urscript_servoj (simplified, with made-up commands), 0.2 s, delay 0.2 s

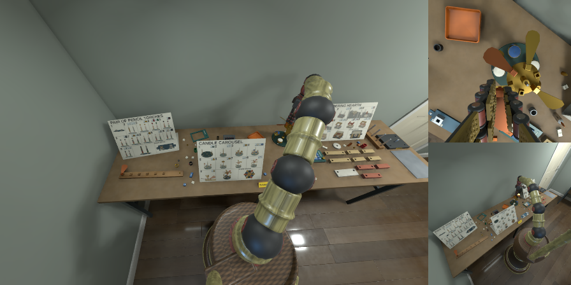R joints 50 46 14 49 0 72 -70, 532 -601 249, 0 1 -100, 34 -94 -1, 11. Torso joints 273. Base. Camera 48 156 938, 57 -22 -79, -36 -93 0
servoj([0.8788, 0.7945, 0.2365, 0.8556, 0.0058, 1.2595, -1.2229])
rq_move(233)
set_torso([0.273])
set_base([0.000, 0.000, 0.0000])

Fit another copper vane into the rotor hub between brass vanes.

servoj([0.9324, 0.9559, 0.1584, 0.6915, -0.0012, 1.3368, -1.1124])
rq_move(239)
set_base([0.000, 0.000, -0.0001])
